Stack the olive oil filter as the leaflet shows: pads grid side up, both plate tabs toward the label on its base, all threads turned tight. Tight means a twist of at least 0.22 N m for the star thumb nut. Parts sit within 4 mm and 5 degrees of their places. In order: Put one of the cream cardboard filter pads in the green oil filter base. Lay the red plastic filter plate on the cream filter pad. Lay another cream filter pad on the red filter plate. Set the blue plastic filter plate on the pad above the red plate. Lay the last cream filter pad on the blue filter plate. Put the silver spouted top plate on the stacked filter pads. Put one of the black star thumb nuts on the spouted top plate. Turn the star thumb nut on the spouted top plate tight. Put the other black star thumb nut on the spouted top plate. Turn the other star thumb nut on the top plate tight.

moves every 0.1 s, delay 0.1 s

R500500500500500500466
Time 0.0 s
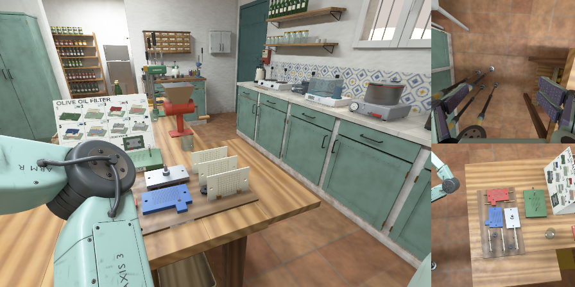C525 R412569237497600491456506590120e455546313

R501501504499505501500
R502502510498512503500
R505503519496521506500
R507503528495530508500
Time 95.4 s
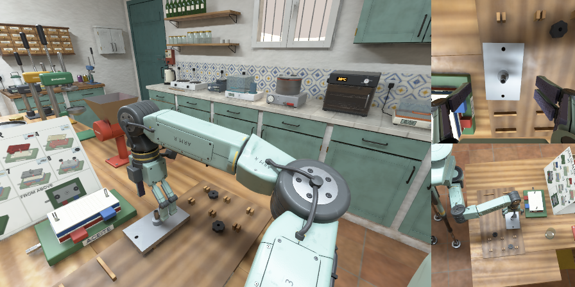C525 R459597358500600500576500435114e535553311

R500505500
R500510500
R500517501
R501520501499500500500
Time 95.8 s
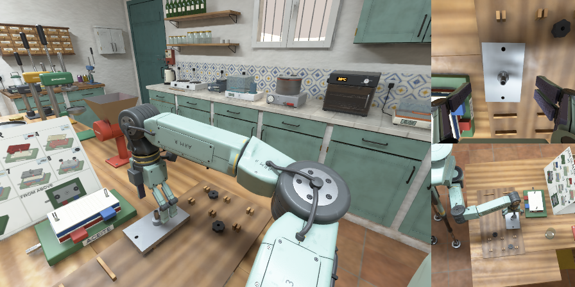C525 R459601358500600500576500435114e535554311

R501523501
R501523501
R500521501
R500518500
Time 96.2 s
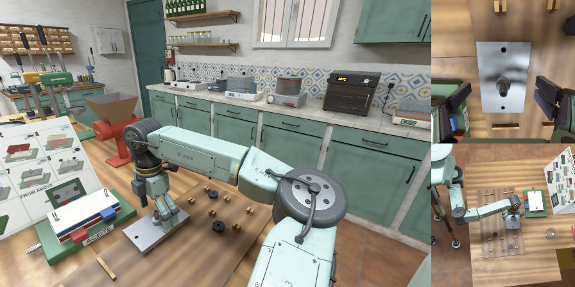C525 R460610358500600499576500435114e537559312

R500514499
R500511500
R500507500
R501505500
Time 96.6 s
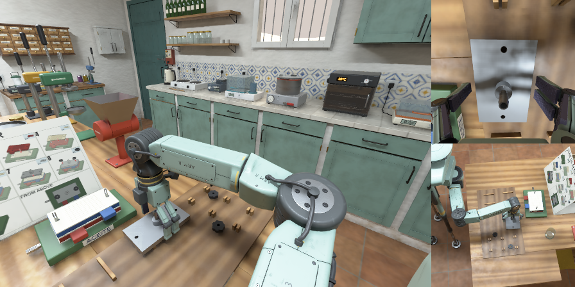C525 R460615358500600499576500435114e537561313

hold
hold
hold
R499500500500500501460
R499500500500500501460
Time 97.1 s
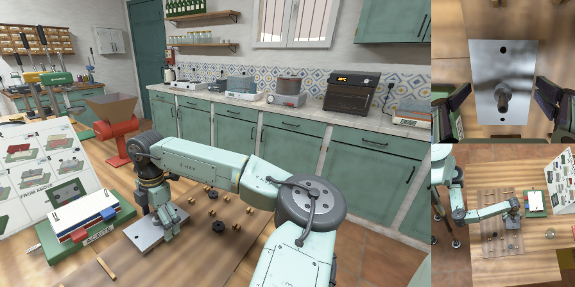C525 R460615358500600499576500435114e538561313

R500500500500500500460
R500500500500500500460
R500500500500500500460
R500500500500500500490
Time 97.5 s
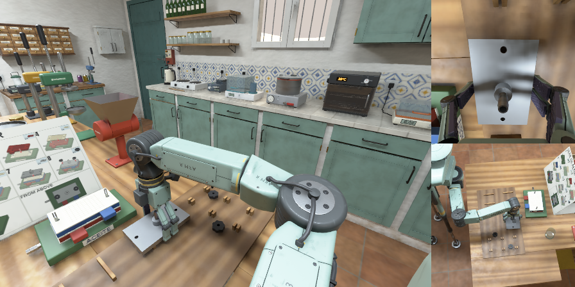C525 R460615358499600499576500435100e538561313

R500500500500500500490
R500500500500500500490
hold
hold
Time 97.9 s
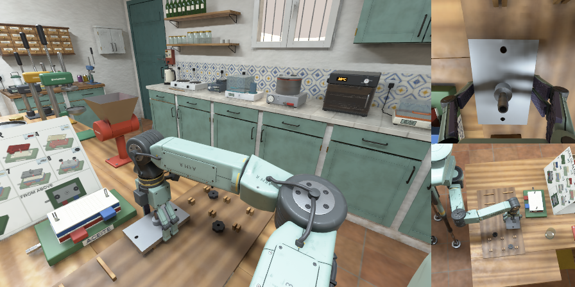C525 R460615358499600499576500435100e538561313

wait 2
R500496500
R500492500
R499484500
R497477501501500501500
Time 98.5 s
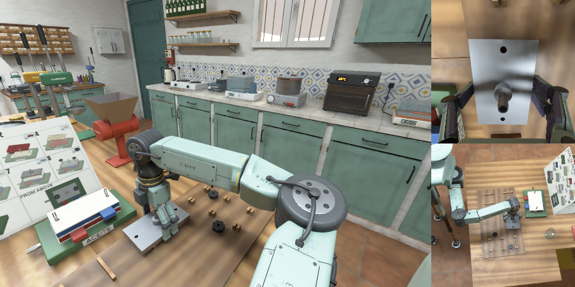C525 R460614358499600499576500435100e537560312

R489470503503499503500
R480468506506499506500
R467471508508498508500
R457475509509496508500
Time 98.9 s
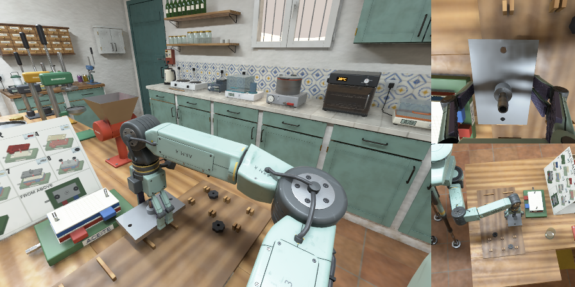C525 R454603360494600505576508436100e534556312

R447479506507496507500
R443484502505496504500
R442486500501499500500e450493518
R443487499497502496500
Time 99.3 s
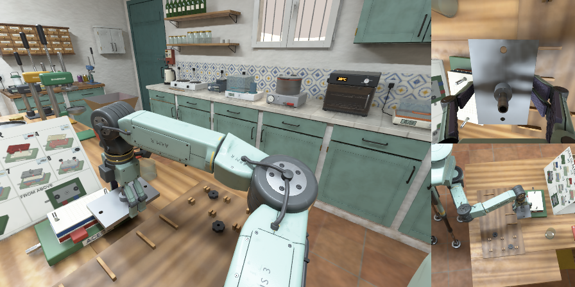C525 R432595362486598512579519441100e518553319

R446488500493504493500
R450490503492505492500
R461495506494505494500
R471500507496504495500
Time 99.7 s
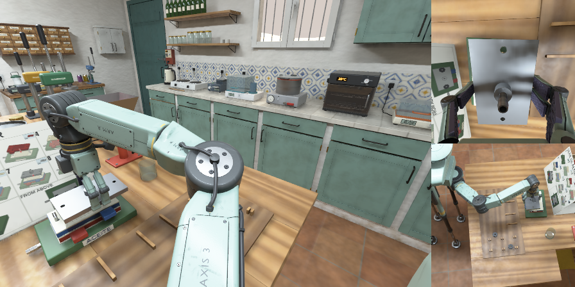C525 R411591363496600502576504435100e490551323

R485503505498502497500
R493503503
R499502501
hold
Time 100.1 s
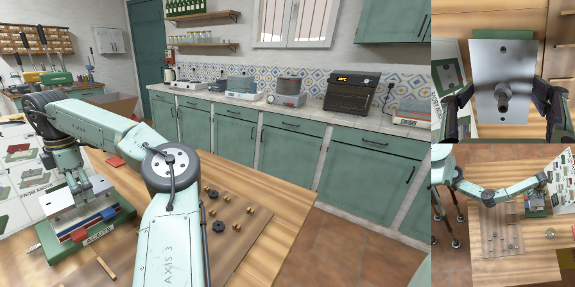C525 R405593365500600500575500433100e483552323

hold
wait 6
R501497500
hold
hold
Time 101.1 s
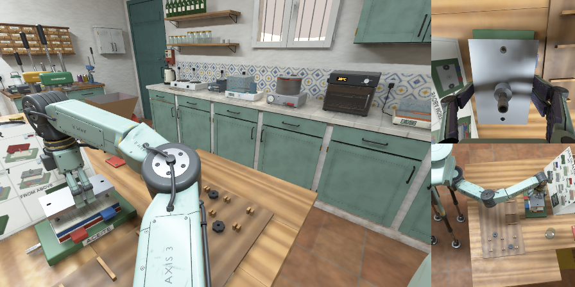C525 R405593365500600500575500433100e483552323

hold
R500500500
R501502500
R501501500500501501500
R501499500
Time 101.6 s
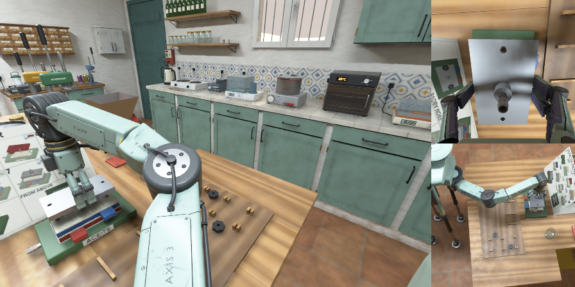C525 R405594365499600500574500433100e484552324

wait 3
R500498500
R500499500
R500501500
R500502500499499499500
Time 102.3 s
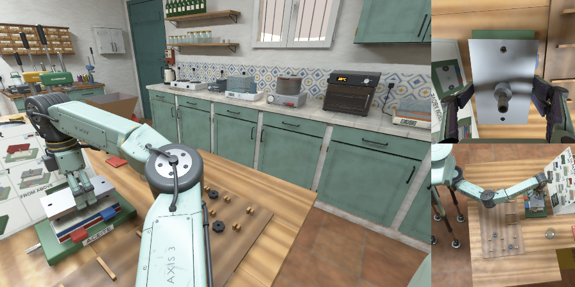C525 R405594365499600500574501433100e484553324

R501503500
R500503499
R501503500
R500503500
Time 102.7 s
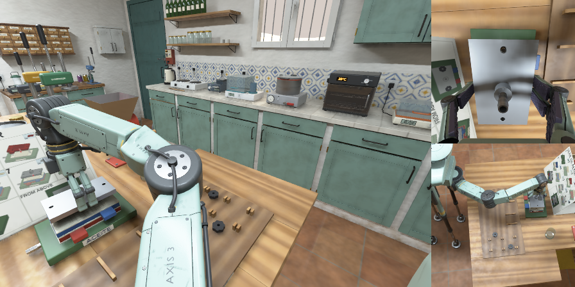C525 R405596365500600499575499434100e484553324

R500504500
R500504499
R501503500
R500503500
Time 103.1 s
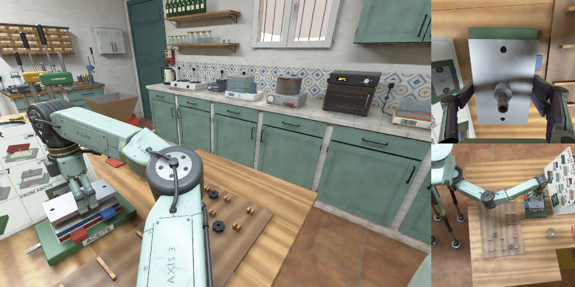C525 R405599365500600499575499433100e484554325

R500504500
R500504499
R501504499
R500503500
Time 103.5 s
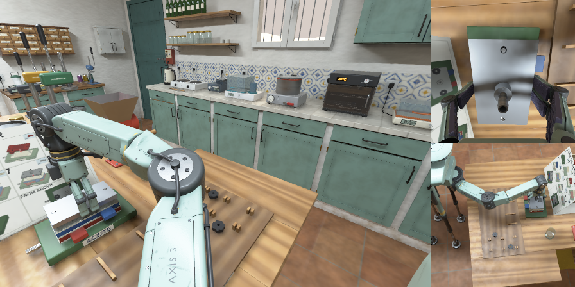C525 R405601365500600499575499433100e485555325

R500504500
R500503500
R500502500
R500501500
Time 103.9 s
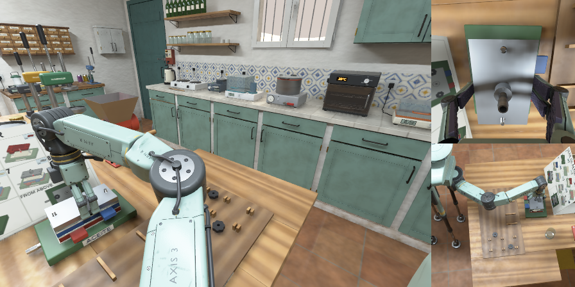C525 R405603365500600499575499433100e485556325

hold
hold
hold
R501500499500500500513
hold
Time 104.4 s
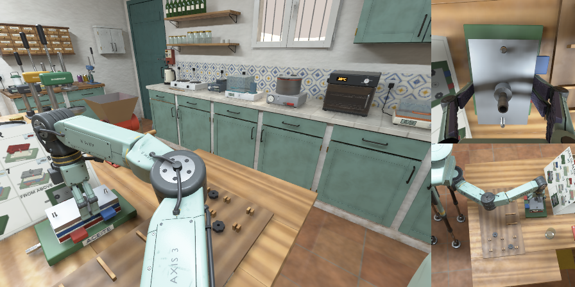C525 R405604365500600499575500433100e485557325

hold
R500500500
hold
hold
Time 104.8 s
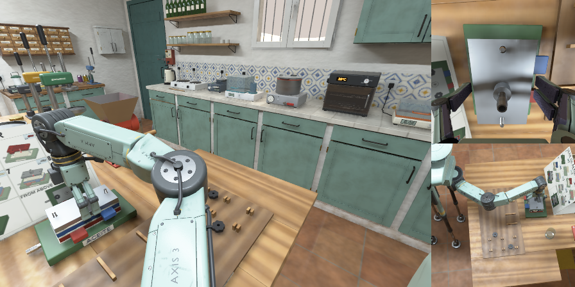C525 R405604365500600499575500433113e485557325

R500498500
R500493500
R500485500
R500476500
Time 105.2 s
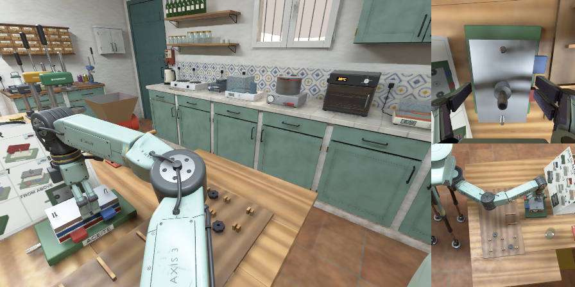C525 R405601365500600499575500433113e485555325

R505471500502498501500
R512469500505496502500
R523475501508492504460
R534482501511486505460e552493494
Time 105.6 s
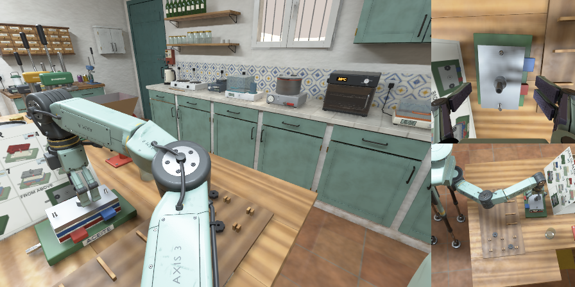C525 R410590365497600505578506438113e491549323

R546489500513481505460e566508496
R553495500515477504460e572516493
R556499499515474502463
R558501498514471499500
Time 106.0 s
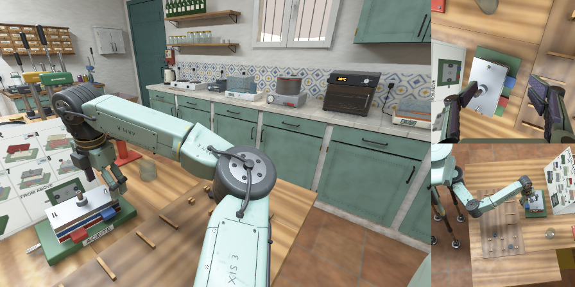C525 R430587365486596524593521468086e519554319

R558502496511470495500
R557504494508470491500
R556506493506470488500
R556508492503470486500e536507475
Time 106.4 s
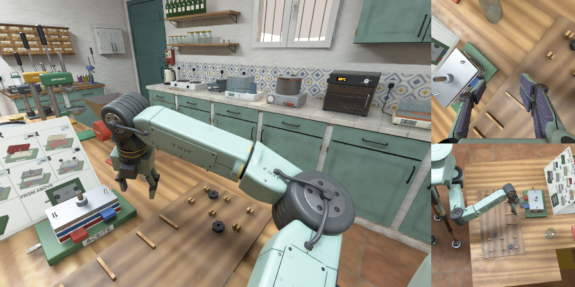C525 R454588362484594531598512513066e542560309

R557510492499471485500e531506476
R556511492495472485500
R557513493493474486500
R556515494491476488500e519505481
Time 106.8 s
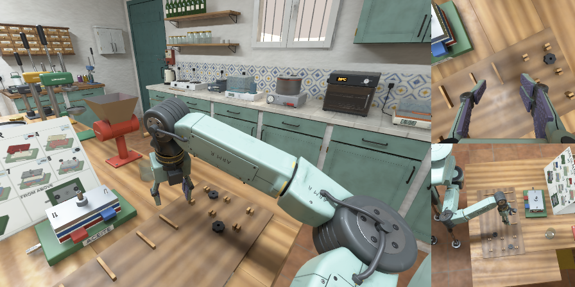C525 R477593359492597522586495551066e554563299

R554515495489477490500e515493479
R550514497488479492500e512491481
R543513498489483495500e508492486
R533510499490487497500e504492490
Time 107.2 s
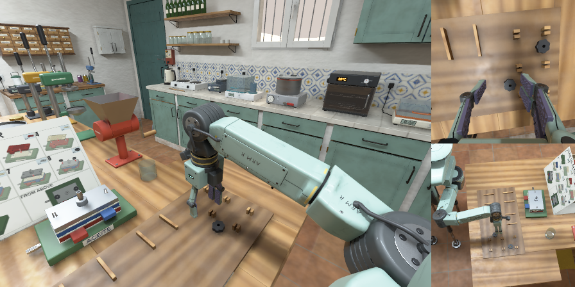C525 R498598357498600506566496575066e560562291

R520506499493492498500e501490493
R508502500
R502500500
hold
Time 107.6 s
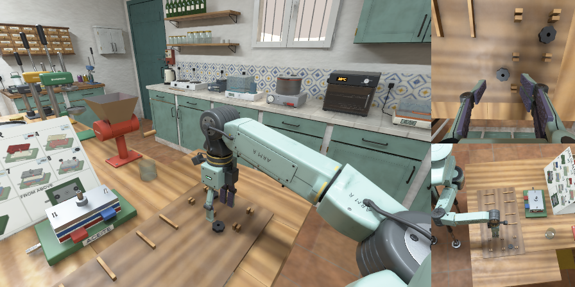C525 R503600357500600500561500579066e560559290

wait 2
R500504500500500500482
R499509500500501500500
R499515500
R500518500500502500500
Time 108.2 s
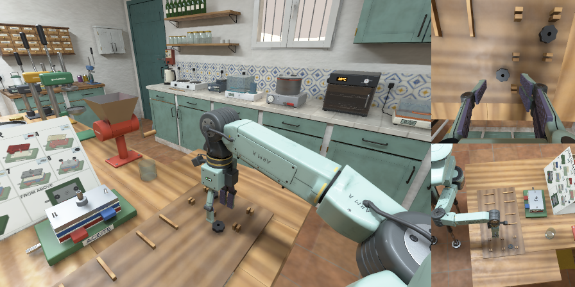C525 R503602357500600500561500579058e560560290

R500520500
R500519500
R500517500
R500515500
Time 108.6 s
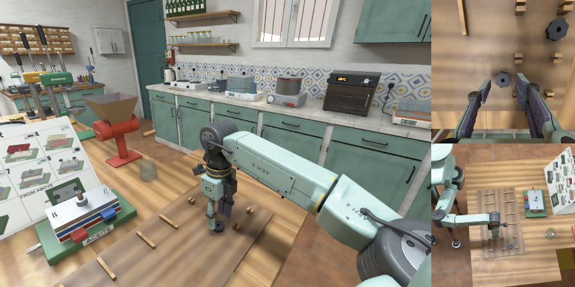C525 R503610357500600500563500578048e562564290

R500512500
R500509500
R500506500
R500504500
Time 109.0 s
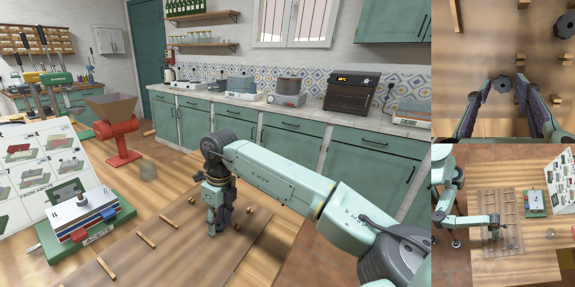C525 R503615357500600500563500578048e562566290

hold
hold
hold
R500500500500500500460
R500500500500500500460
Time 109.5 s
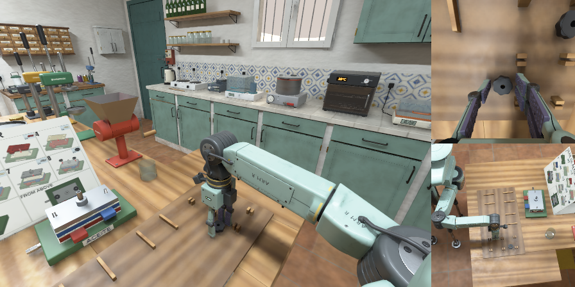C525 R503615357500600500563500578048e562566290

R500500500500500500460
R500500500500500500460
R500500500500500500463
hold
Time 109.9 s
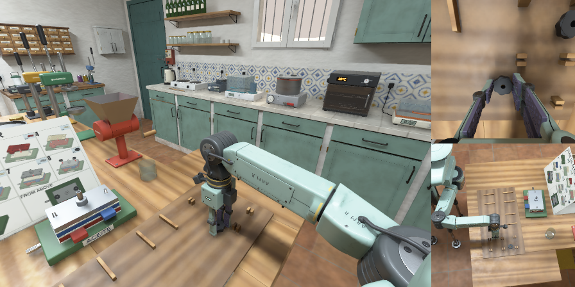C525 R503615357500600500563500578036e562566290

hold
hold
hold
hold
R500496500
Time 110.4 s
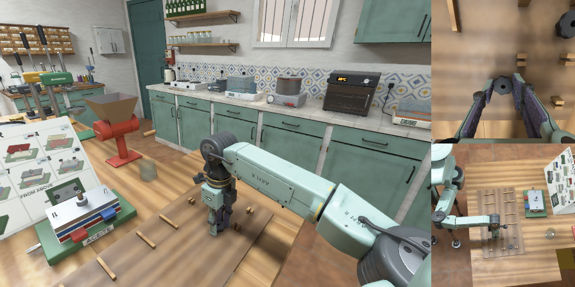C525 R503615357500600500563500578036e562566290

R500492500
R499485500
R497479501502499500500
R492474503505494499500
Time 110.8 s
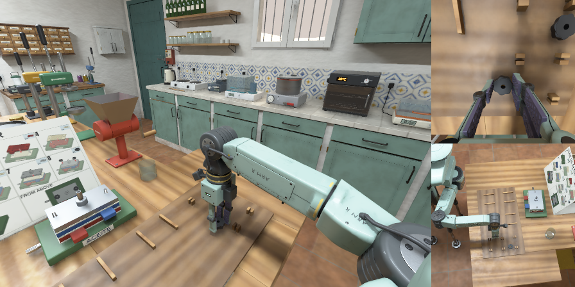C525 R502610357500600501562499578036e561563290

R484471505510489498500
R472473509514482497500
R462475512517475497500
R453478515518468496500
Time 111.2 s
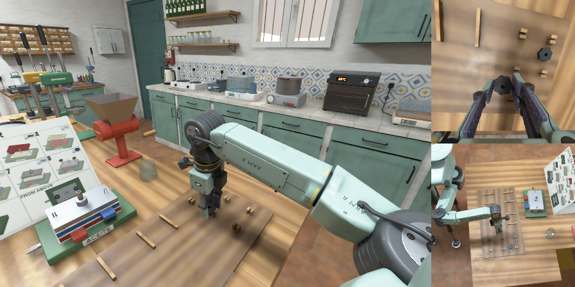C525 R492599361501598519542482589036e558558292

R447481517518464495500
R444485517514463493500
R440488518511462492500
R441491517507463492500
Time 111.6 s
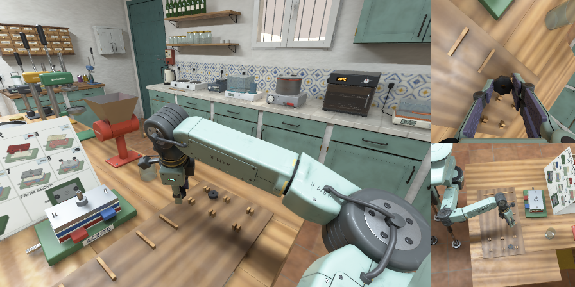C525 R470592368495593538490462592036e549556301

R440493517504462491500
R442495517501462490500
R440496516497461488500
R440496516493461487500
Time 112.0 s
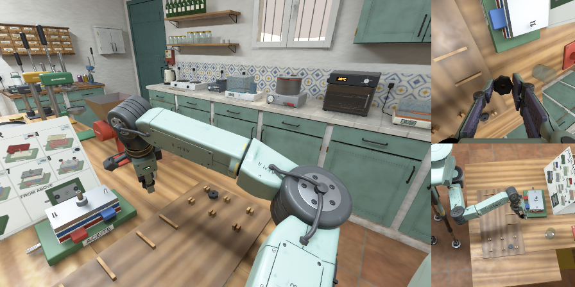C525 R445589375489593534438467571036e530556315

R443496515490463487500
R448496514487465488500
R456498511486470489500
R466500508487476491500
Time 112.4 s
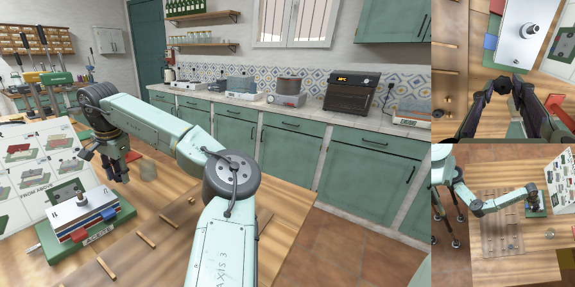C525 R424588380494599511407490536036e498555325

R476503505490483493500
R487505503494491495500
R495505502497497498500
R499503501499499499500
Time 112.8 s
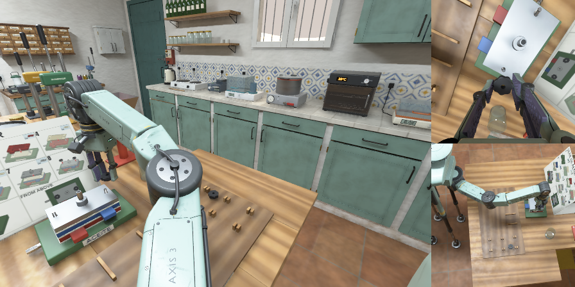C525 R417589382500600500402500522036e482556325

hold
hold
hold
hold
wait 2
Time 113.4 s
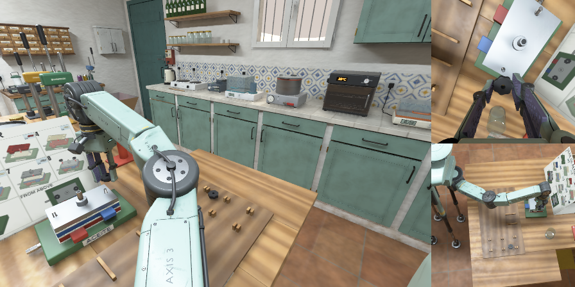C525 R417590382500600500402500521036e481556325

R501496506503503502500
R502492511506504503500
R502487512506502505500
R500487508504499505500
R500491502501497502500
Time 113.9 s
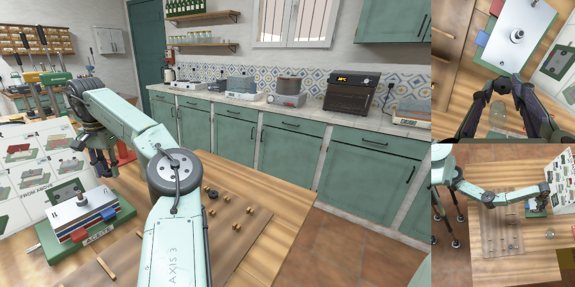C525 R417586386496600506403494524036e484555325

R499499494497496499500
R499508490495498497500
R500514490495500495500
R500514493496501496500
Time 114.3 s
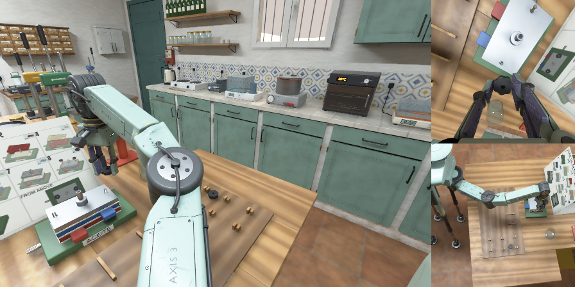C525 R417587383497600503402496521036e482556325

R499509496498501498500
R500504499
hold
hold
